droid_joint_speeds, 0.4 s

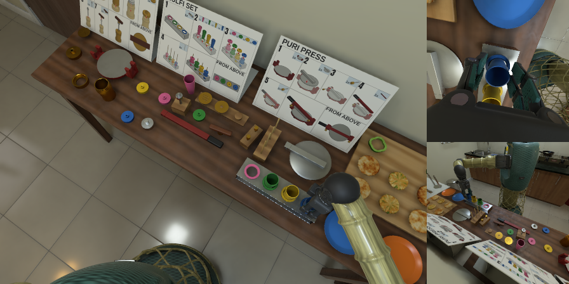R joints 111 113 78 134 -91 -100 -29, 367 -576 91, 0 0 -100, -77 63 0, 52. Torso joints 557. Base. Camera 207 -256 1043, 38 1 -93, -1 -100 -1

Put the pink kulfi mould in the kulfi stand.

[0.02, -0.01, 0.04, 0.00, 0.04, -0.05, 0.01, 0.42, 0.000, 0.000, 0.000, 0.000]
